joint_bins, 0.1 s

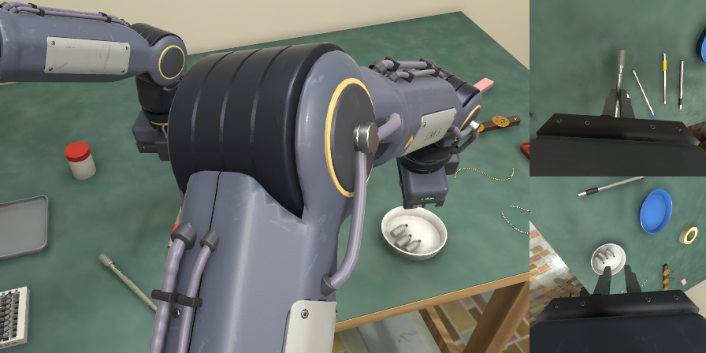R joints -23 60 -47 68 32 43 46, 678 -214 117, 35 3 -94, 86 39 34, 24. L joints -8 60 0 63 -18 58 31, 621 112 78, 4 -9 -100, 25 -96 10, 7. Torso joints 522. Camera 131 -233 655, 65 29 -70, 38 -92 -2

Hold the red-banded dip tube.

134 124 130 125 140 143 153 55 130 127 137 130 126 124 104 0 128
